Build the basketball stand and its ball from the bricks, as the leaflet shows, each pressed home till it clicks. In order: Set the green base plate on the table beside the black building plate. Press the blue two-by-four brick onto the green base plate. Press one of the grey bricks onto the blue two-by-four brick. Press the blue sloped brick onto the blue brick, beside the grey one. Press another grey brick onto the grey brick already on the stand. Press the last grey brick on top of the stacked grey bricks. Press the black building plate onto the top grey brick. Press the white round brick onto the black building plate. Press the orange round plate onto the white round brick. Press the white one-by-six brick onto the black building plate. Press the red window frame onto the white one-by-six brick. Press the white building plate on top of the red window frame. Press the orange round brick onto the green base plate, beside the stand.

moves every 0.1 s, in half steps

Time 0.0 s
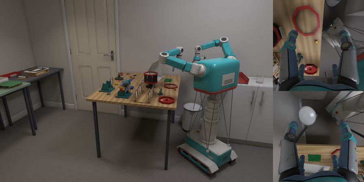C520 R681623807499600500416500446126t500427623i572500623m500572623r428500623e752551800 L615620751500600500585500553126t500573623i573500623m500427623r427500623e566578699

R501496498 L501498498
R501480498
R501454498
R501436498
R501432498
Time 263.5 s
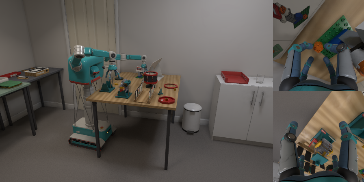C520 R443620677500600500532500595126t500427623i572500623m500572623r428500623e376556652 L524663884499600500458500409045t500529623i529500623m500471623r471500623e452607885

L499466501
L496432504
L488402514
L482386525
L479380530
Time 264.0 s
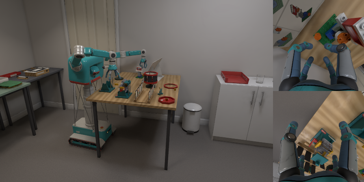C520 R443620677500600500532500595126t500427623i572500623m500572623r428500623e376556652 L522641888500600500458500409045t500529623i529500623m500471623r471500623e450598888

L478380532
L478380532
L476384530
L481402526
L485424519500500500500
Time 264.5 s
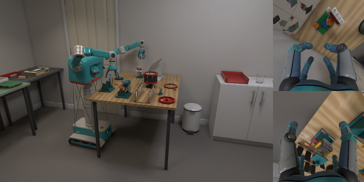C520 R443620677500600500532500595126t500427623i572500623m500572623r428500623e376556652 L516612896500600500458500409045t500529623i529500623m500471623r471500623e449584887

L491458511
L496484504
L499498501500500500500
hold
hold
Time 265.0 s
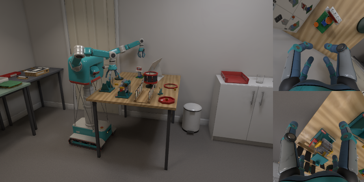C520 R443620677500600500532500595126t500427623i572500623m500572623r428500623e376556652 L516608897500600500458500409045t500529623i529500623m500471623r471500623e449581886

hold
hold
hold
hold
hold
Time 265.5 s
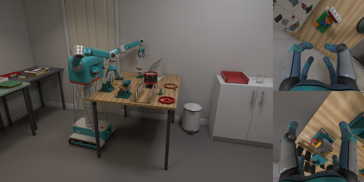C520 R443620677500600500532500595126t500427623i572500623m500572623r428500623e375556652 L516608897500600500458500409045t500529623i529500623m500471623r471500623e449581886

hold
hold
hold
hold
hold
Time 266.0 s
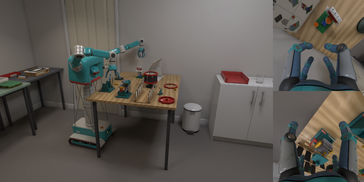C520 R443620677500600500532500595126t500427623i572500623m500572623r428500623e375556652 L516608897500600500458500409045t500529623i529500623m500471623r471500623e449581886

done
